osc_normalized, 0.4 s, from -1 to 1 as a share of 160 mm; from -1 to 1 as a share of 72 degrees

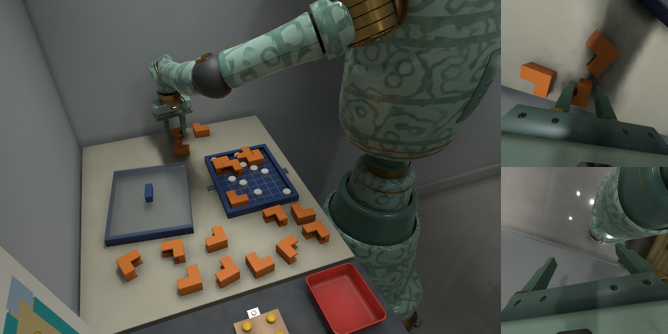R 131 -283 696, -26 4 -96, 3 100 3, 110. L 565 316 779, -1 -1 -100, 40 92 -1, 37. Base. Camera -202 898 1410, 48 -60 -64, -78 -63 0

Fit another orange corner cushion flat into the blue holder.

[0.000, 0.000, 0.000, 0.000, 0.000, 0.000, -1.00, -0.001, 0.000, -0.004, 0.000, 0.000, 0.000, 0.65, 0.000, 0.000, 0.000]
